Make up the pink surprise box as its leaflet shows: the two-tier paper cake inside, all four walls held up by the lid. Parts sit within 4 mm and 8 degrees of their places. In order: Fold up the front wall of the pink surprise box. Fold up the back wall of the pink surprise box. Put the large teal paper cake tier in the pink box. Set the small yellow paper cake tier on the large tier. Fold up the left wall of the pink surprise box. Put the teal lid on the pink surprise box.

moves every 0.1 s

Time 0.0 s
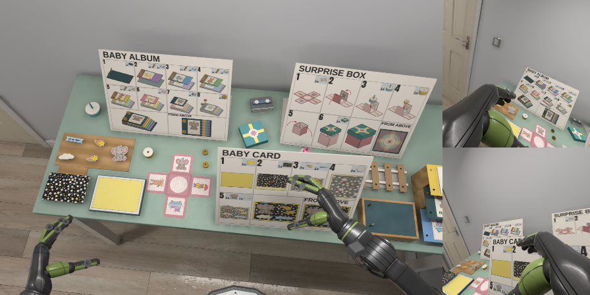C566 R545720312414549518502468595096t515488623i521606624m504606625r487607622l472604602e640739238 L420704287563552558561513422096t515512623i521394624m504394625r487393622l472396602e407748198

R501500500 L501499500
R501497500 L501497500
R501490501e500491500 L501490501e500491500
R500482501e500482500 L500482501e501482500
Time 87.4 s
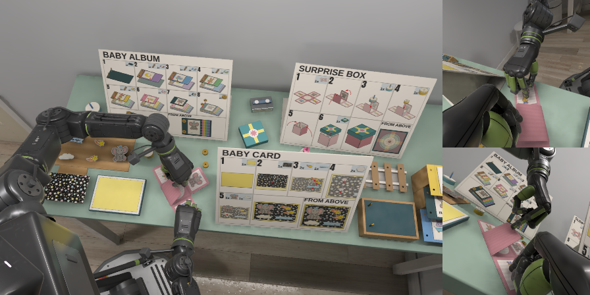C566 R470784325499586552513449585000t522544580i517547624m506544575r490540566l478538559e492744207 L462767345481598495425489565000t521456580i517449625m506456574r490460566l478461559e382726371

L501463500
L509478503501500500500
Ri500497499 L518492509502500499500
Ri500498499 L527500514503500498500
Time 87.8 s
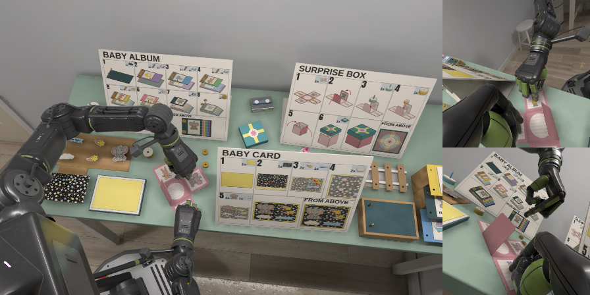C566 R470784325499586552513449585000t522544580i517547624m506544575r490540566l478538559e492744207 L468759348482598496424488564000t521456580i517452625m506456574r490460566l478461559e387724372

L533501519503500497500
L535504520504500497500
R500504498 L535508520505500497500
Ri500499500 L530517516504500496500
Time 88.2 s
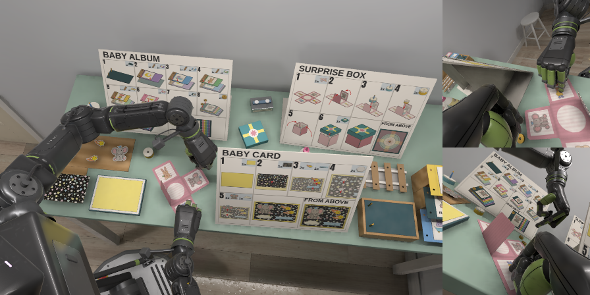C566 R470784325499586552513449585000t521544580i517546624m506544575r490540566l478538559e492744207 L483763358486599502424488564000t521456580i517452625m506456574r490460566l478461559e400726371

L522524511504500496500
L511526506
L503522502502500498500
L500513499
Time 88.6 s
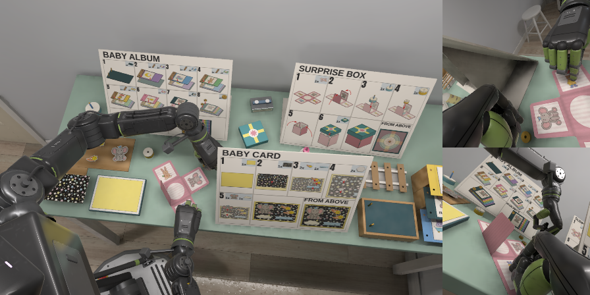C566 R470784325499586552513449585000t522544580i517547624m506544575r490540566l478538559e492744207 L488773360489599505424488564000t521456580i517452625m506456574r490460566l478461559e404729368

hold
hold
Ri500499500
hold
hold
L500499499
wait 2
L500506499
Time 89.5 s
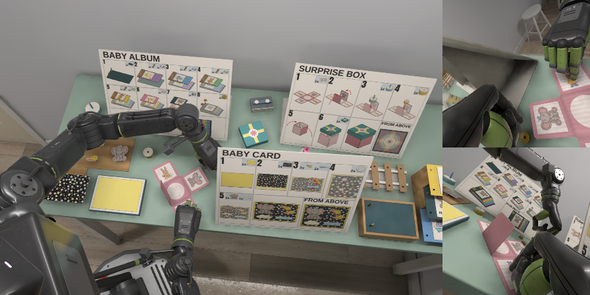C566 R470784325499586552513449585000t522544580i517548625m506544575r490540566l478538559e492744207 L488774360489599505424488563000t521456580i517452625m506456574r490460566l478461559e403729368

L500513499500499500500
L499516498
L499515498
L500513499
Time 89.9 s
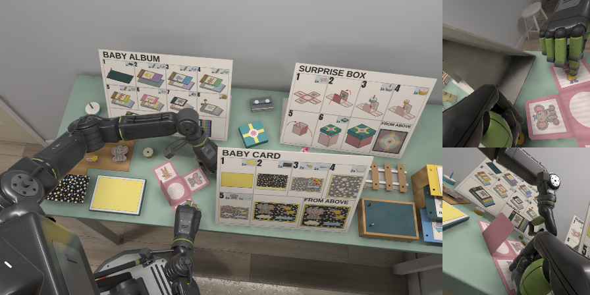C566 R470784325499586552513449585000t522544580i517548625m506544575r490540566l478538559e492744207 L488780360489599505423488563000t521456580i517452625m506456574r490460566l478461559e403732366

L500509499
L499506499
L499504500
L499503500i500501500
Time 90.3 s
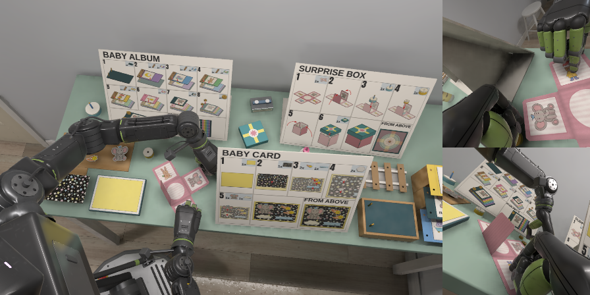C566 R470784325499586552513449585000t522544580i517548625m506544575r490540566l478538559e492744207 L488783360489599505423489563000t521456580i518453624m506456574r490460566l478461559e403732365

hold
hold
L496502499i499498501
L494501498
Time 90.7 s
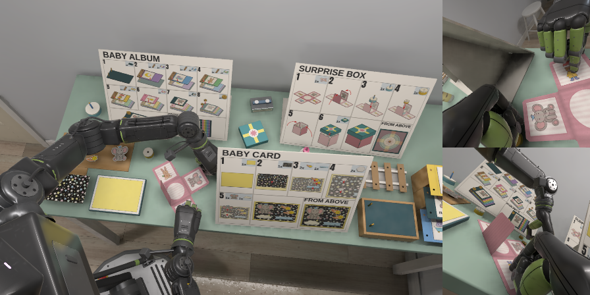C566 R470784325499586552513449585000t522544580i517548625m506544575r490540566l478538559e492744207 L488783360489599505423489563000t521456580i517454624m506456574r490460566l478461559e403733365

L492501497i499497501
L492501496
L492502495
L492502494
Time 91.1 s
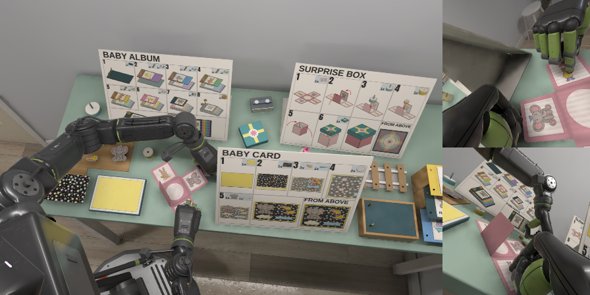C566 R470783325499586552513449585000t522544580i517547624m506544575r490540566l478538559e492744207 L486783359490599505423489563000t521456580i517451625m506456574r490460566l478461559e400733366

L493501495
L494501495
L495499496
L495496495i500501500
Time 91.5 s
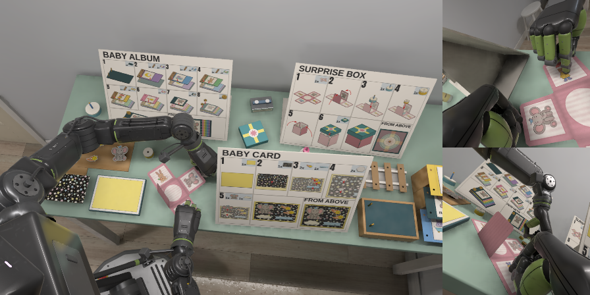C566 R470783325498586552513449585000t522544580i518545624m506544575r490540566l478538559e492744207 L484783358489599505423488563000t521456580i517451625m506456574r490460566l478461559e399733366

L495492495
Ri499502501 L494490494i500502499
L493485493
Ri499504501 L490482492500499501500i500502499
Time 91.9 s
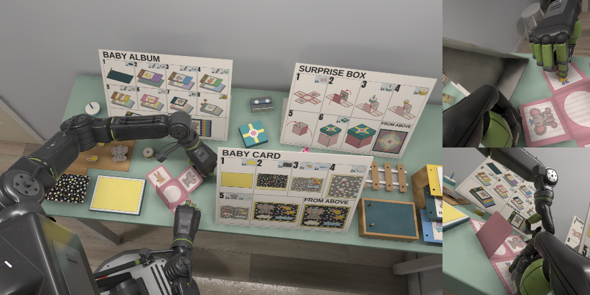C566 R470783325498586552513449585000t522544580i518545624m506544575r490540566l478538559e492744207 L482778357489599505423488563000t521456580i517452624m506456574r490460566l478461559e397731367

L487479492i500499501
L484478491500498500500i499498501
Ri499504501 L481480489499498500500
L479484488i500501500
